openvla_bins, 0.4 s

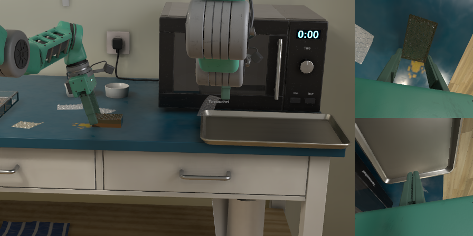R 131 -47 1618, -2 95 31, -1 31 -95, 1. L -231 5 1673, 27 92 28, -3 30 -95, 53. Camera 1425, 2 -95 -30

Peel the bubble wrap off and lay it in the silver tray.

184 149 131 127 129 128 0 128 128 128 128 128 128 121
